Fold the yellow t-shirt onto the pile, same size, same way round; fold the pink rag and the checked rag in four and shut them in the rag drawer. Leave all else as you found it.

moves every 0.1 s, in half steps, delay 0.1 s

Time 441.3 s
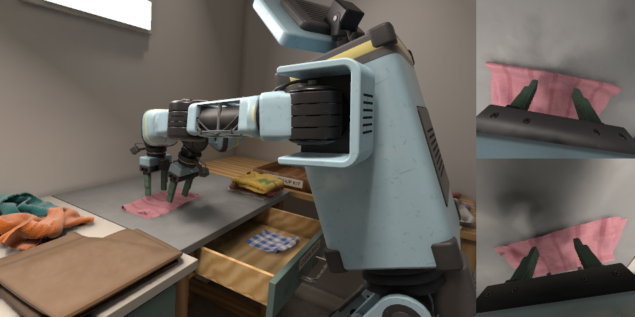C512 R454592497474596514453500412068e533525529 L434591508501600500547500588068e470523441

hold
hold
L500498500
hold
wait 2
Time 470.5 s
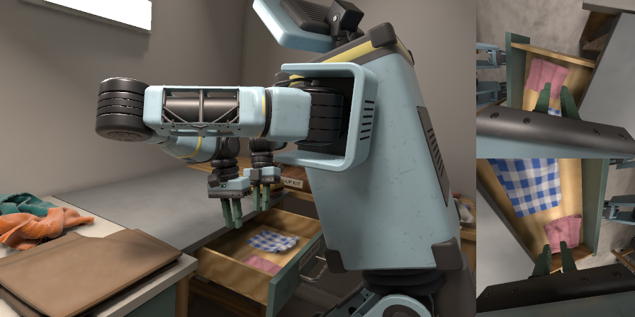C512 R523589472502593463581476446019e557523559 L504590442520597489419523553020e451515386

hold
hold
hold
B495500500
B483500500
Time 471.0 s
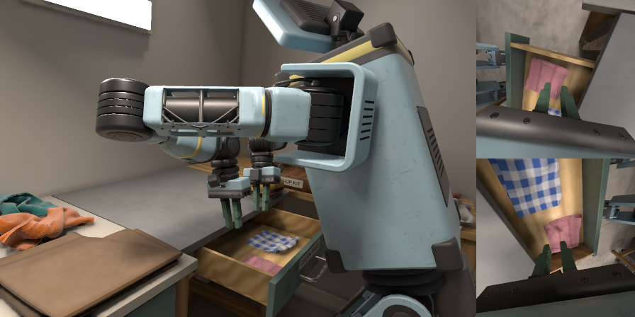C512 R523589472502593463581477446019e557523559 L504591442520597489419523553020e451515387

B468500500
B456500500
B452500500
B458500500
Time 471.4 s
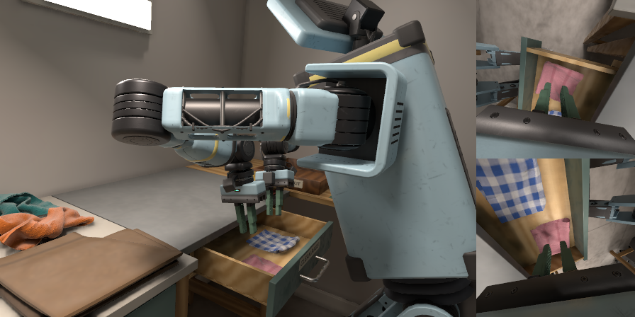C512 R535589463502593463581477446019e567523552 L516591433520597489419523554020e461515380

B470500500
hold
hold
hold
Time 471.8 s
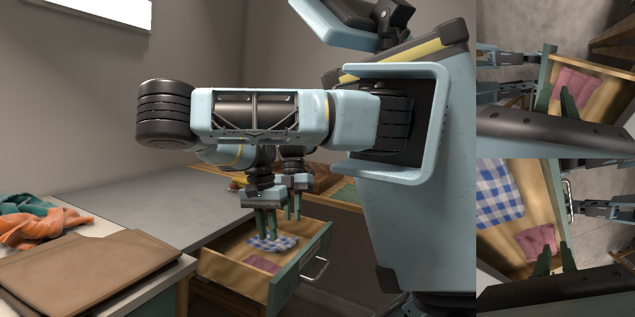C512 R544589456502593463581477446019e578523545 L525590427520597489419522554020e472515372

hold
hold
hold
hold
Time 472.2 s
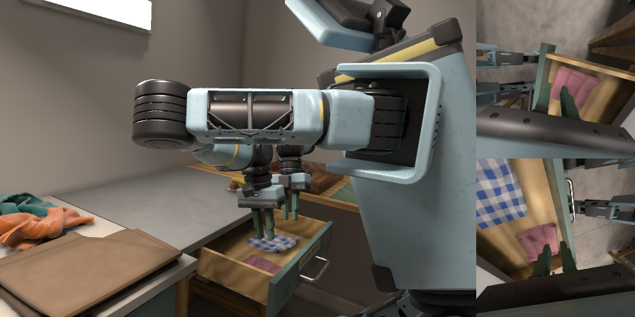C512 R543589457502593463581477446019e577523545 L524591427520597489419523554020e472515372

hold
hold
hold
R511500497507500504509
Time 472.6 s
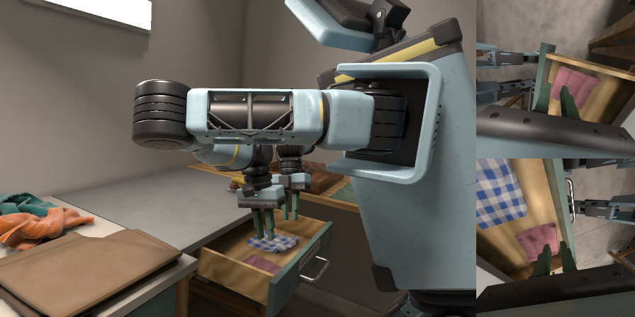C512 R543589457502593463581477446019e577523545 L524591427520597489419523554020e472515372

R523502492515500506500
R530506487522498510500
R535508487526498511500
R542510484530498512500
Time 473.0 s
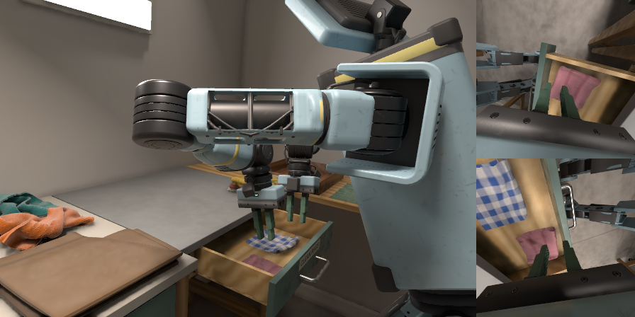C512 R548590456497597474582488445028e574521543 L524591427520597489419523553020e472515372

R544512483529498514500
R544516481527498509500
R546520477522500504500
R546526477519500499500
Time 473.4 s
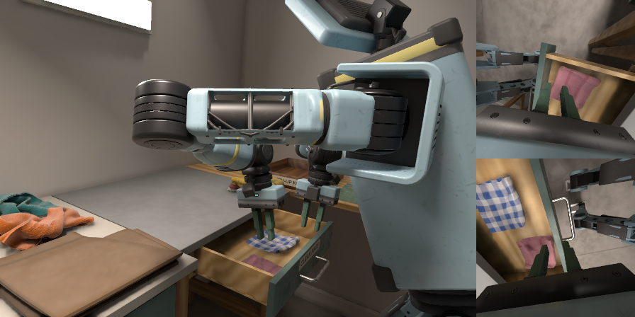C512 R558593452489599494583506445028e564521532 L524591427520597489419523553020e472515372

R545532479516500496500e464524441
R534534482511500497500
R524536488507500496500
R517538492
